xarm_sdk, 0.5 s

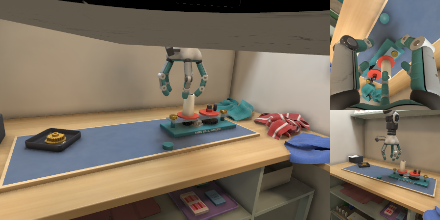R 600 81 174, 0 0 -100, 100 10 0, 82, tips 0 -49 147, 47 -15 147, 29 40 147, -29 40 147, -47 -15 147. Camera -28 181 289, 96 -8 -27, -7 -100 5
arm.set_servo_cartesian([599.9, 80.6, 174.2, 179.8, 0.2, 95.5])
arm.set_gripper_position(441)
arm.move_thumb(0.0, -49.1, 146.9)
arm.move_index(46.5, -14.9, 146.9)
arm.move_middle(28.6, 39.8, 146.6)
arm.move_ring(-28.6, 39.7, 146.8)
arm.move_little(-46.5, -15.1, 146.9)

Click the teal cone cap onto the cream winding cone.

arm.set_servo_cartesian([536.0, 114.7, 105.3, 180.0, 0.3, 95.0])
arm.set_gripper_position(443)
arm.move_thumb(0.0, -49.2, 146.9)
arm.move_index(46.8, -14.8, 146.9)
arm.move_middle(28.7, 40.0, 146.5)
arm.move_ring(-28.8, 40.2, 146.7)
arm.move_little(-46.8, -15.2, 146.9)
